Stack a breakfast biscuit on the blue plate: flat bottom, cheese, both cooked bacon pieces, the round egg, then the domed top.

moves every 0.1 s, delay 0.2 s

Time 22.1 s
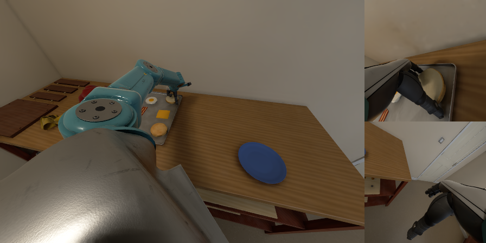C546 R628570189500600500586500551096t515488623i521606624m504606625e579554118 L485632433500600500558500419072t515513623i515394624m506456574e469552354 E559546

L500501500
L500499500i501500500
Lt500499500
hold
hold
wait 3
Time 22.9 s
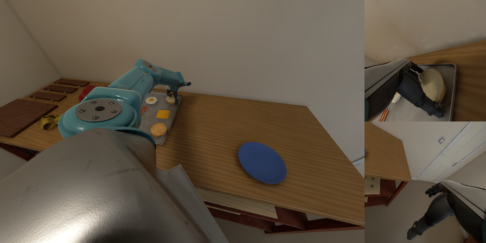C546 R628570189500600500586500551096t515488623i521606624m504606625e579554117 L485631433500600500558500419072t515512623i516394624m506456574e469551354 E559546

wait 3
Lt500492502i499509502
Lt500486502i499515502
Lt500485500i499517497
Lt500487495i500514493
Lt500488489i500510490
Lt500491491
Li500504494
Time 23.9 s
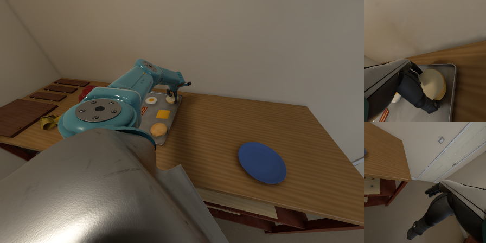C546 R628570189500600500586500551096t515488623i521606624m504606625e579554117 L485631433500600500558500419043t515494619i515415618m506456574e469551354 E559546

Lt500497498i501503499
Lt500494497i501506498m500500498
Lm500500497
Lm500500497
Li500502500m500500497
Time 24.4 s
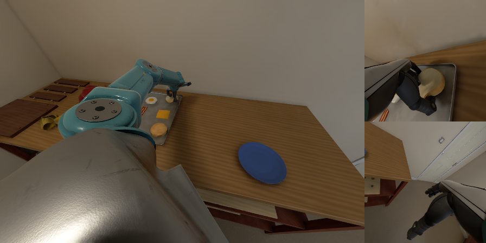C546 R628570189500600500586500551096t515488623i521606624m504606625e579554117 L485631433500600500558500419033t515486612i515420613m506456573e469551354 E559546

L501499500m500500497
L500497500m500500497
L500494500m500500497
L500490500
L500488500i500501499
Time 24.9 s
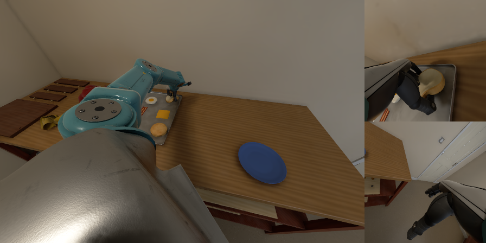C546 R628570189500600500586500551096t515488623i521606624m504606625e579554117 L485630433500600500558500419032t515485612i515421613m506456568e468551354 E559546

L500486500
L500486500
L499490500m500500501
Lt500500499
L500500500t500501499i500499500m500500502
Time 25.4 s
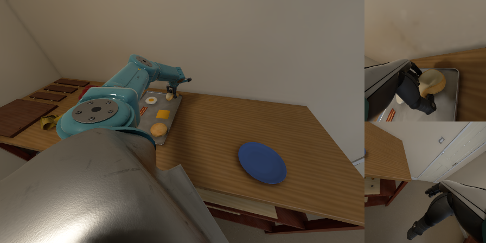C546 R628570189500600500586500551096t515488623i521606624m504606625e579554117 L485624433500600500558500419031t515485612i515421612m506456567e465547354 E559546

Lm500500502
Lm500500502
Lm500500502
L504496496m500500502
L510489489m500500502e492490500
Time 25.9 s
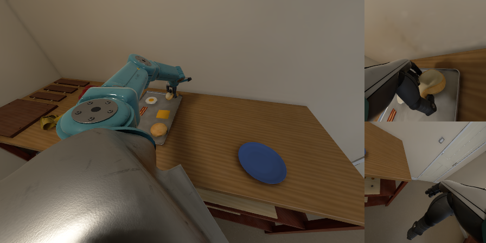C546 R628570189500600500586500551096t515488623i521606624m504606625e579554117 L485624433500600500558500419033t515487611i515420612m506456570e465547354 E559546

L518487479e490485500
L527491469500501500500m500500501e489490499
L534496462500504500500m500500501e491494499
L537499459500507500500e494495499
L537500458499510500500
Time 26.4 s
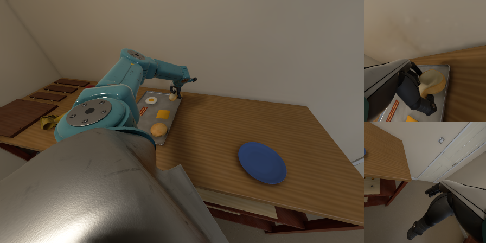C546 R628570189500600500586500551096t515488623i521606624m504606625e579554117 L496620421500600501556500417033t515487611i515420612m506456572e460543354 E559546

L537500457499511500500
L537500458499512500500
L537500458499512500500
L537500458499511500500t500501500e514497502
L538500458500511500500e518496502
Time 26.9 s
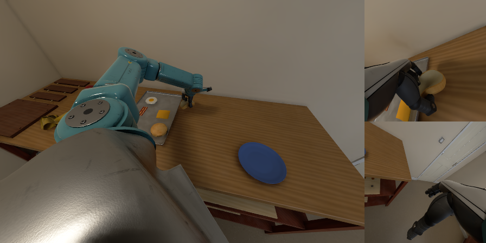C546 R628570189500600500586500551096t515488623i521606624m504606625e579554117 L515620398500600500539500408033t515487611i515420612m506456573e461542354 E559546

L538500458500511500500e522497502
L537500458499512500500m500500501e524499501
L537500458499512500500e525500501
L537500458499511500500e531501499
L537501458499511500500e532500498
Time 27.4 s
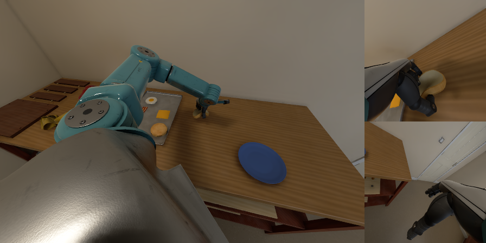C546 R628570189500600500586500551096t515488623i521606624m504606625e580554117 L534619376500600500519500402035t515488611i515420612m506456573e473541354 E559546

L538499458500512500500e534499496
L536501458500512500500e537501494
L537500458499511500500e537501492
L537500458499511500500e537502490
L537499458500512499500e537501488
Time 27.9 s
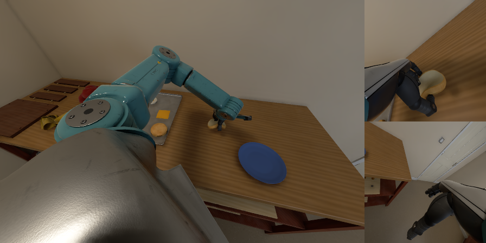C546 R628570189500600500586500551096t515488623i521606624m504606625e579554117 L553620354500600500499500400035t515488611i515420612m506456573e491541352 E559546

L537500458500512499500
L537500458500511500500
L537500458499511500500
L537500458499512500500e536502478
L536500458500511500500e536501475
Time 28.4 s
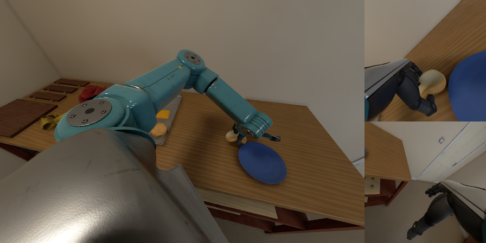C546 R628570189500600500586500551096t515488623i521606624m504606625e579553117 L572619332500600500478500402035t515488611i515420612m506456573e510543344 E559546

L535500460500510500500e534503473
L531500464500507499500e528504475
L525499472
L516499481
L507500492
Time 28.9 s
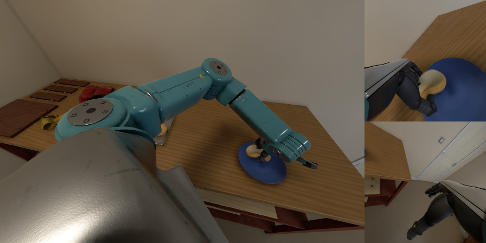C546 R628570189500600500586500551096t515488623i521606624m504606625e579554117 L589620313500600500465500406035t515488611i515420612m506456573e526544331 E559546

hold
L500500501
hold
hold
L503507501
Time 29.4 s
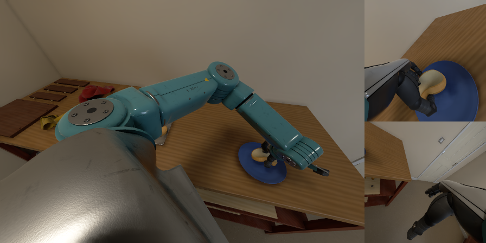C546 R628570189500600500586500551096t515488623i521606624m504606625e579554117 L591620311500600500465500406035t515488611i515420612m506456573e528545329 E559546

L505515501
L504520500
L502519500
L500516500
L499512500
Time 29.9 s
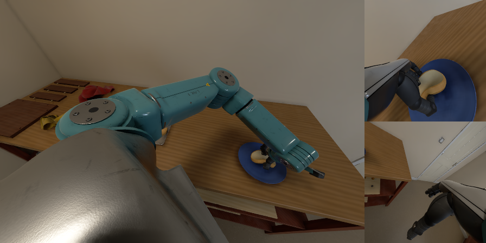C546 R628570189500600500586500551096t515488623i521606624m504606625e579554117 L592627311500600500465500406035t515488611i515420612m506456573e529550327 E559546

L500506500
hold
L500501500
hold
hold
hold
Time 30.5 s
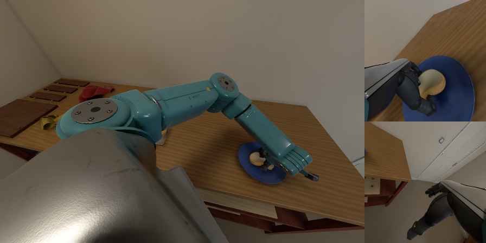C546 R628570189500600500586500551096t515488623i521606624m504606625e579554117 L592630311500600500465500406035t515488611i515420612m506456573e529552326 E559546

Li500499500
L500499500t501504506i499494506
Lt501514512i499484512
Lt500521511i500479510m500500501
Lt501518506i502486505
Lt500510501i501495501
Li501498500
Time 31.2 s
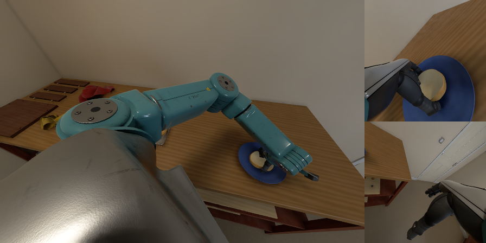C546 R628570189500600500586500551096t515488623i521606624m504606625e579554117 L592630311500600500465500406067t516508623i515397624m506456574e529552326 E559546

Lt499501500
hold
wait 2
L500499500
L500498500
L500498500
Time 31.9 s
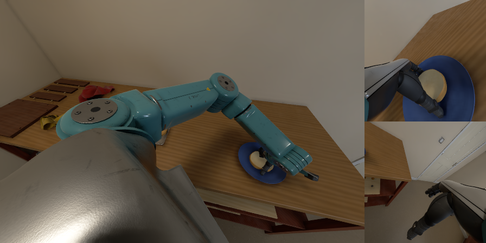C546 R628570189500600500586500551096t515488623i521606624m504606625e579554117 L592630311500600500465500406071t515512623i516395624m506456574e529552326 E559546

L500498500
hold
L500499500
L500499500
L500498500
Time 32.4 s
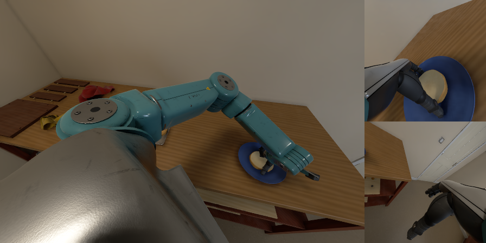C546 R628570189500600500586500551096t515488623i521606624m504606625e579554117 L592629311500600500465500406071t515512623i516395624m506456574e529551327 E559546

L500494500e500493501
L500489500
L500483500
L500481500
L500486500
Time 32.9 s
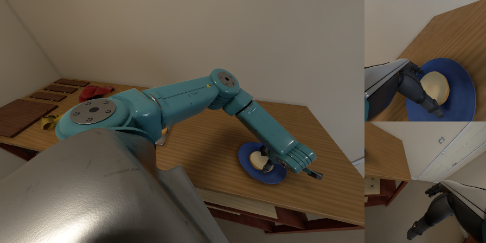C546 R628570189500600500586500551096t515488623i521606624m504606625e579554117 L592625311500600500465500406071t515512623i516395624m506456574e529548327 E559546

L500495500
hold
hold
hold
L486500511500499500500t500493501i500505501
L471500522t500488501i500511501e478493524
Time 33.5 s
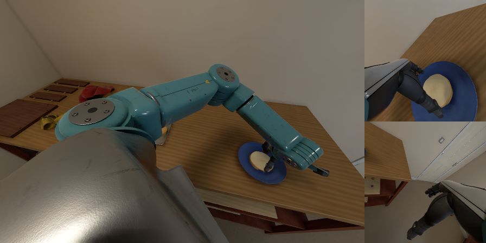C546 R628570189500600500586500551096t515488623i521606624m504606625e579554117 L592621311500600500465500406071t515512623i516395624m506456574e528546328 E559546

L459499531500498500500t500487501i500512501e468491531
L455500533499497501500t500490500i499513494e461493532
L453500534499497501500t500495499i499513487e456494531
L453500535500497500500t500499497i501513483e454494528
L453500535500497501500t500495493i501510488e453494524
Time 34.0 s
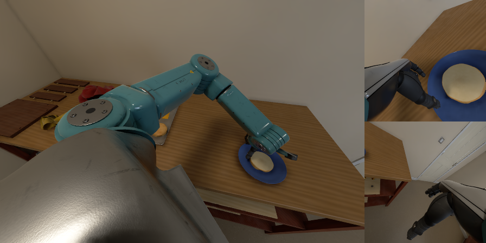C546 R628570189500600500586500551096t515488623i521606624m504606625e579554117 L573621326500600499468499405045t515496625i515416619m506456574e512543343 E559546

L454500535499497501500t501489485i501503495e449495521
L454500534499497501500t500489484i500503499e447496517
L453500534500497500500t500490488e445497513
L453499535500497500500t499501502i501504499e444498508
L453500535500497501500t500495501i502509497m500500497
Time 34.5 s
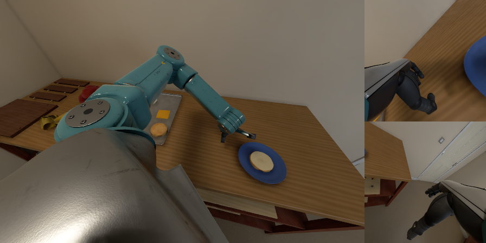C546 R628570189500600500586500551096t515488623i521606624m504606625e579554117 L549621344500600499473499404027t516483608i516425608m506456574e485540353 E559546

L453500535500497501500t500498498i500501500m500500499e438506499
L453500534500497500500t501490494i500505499m500500498
L453500535500496500500t501486493i501508497m500500497
L454500535499497500500t500501499i499496501m500500502
L453500535500497500500m500500502
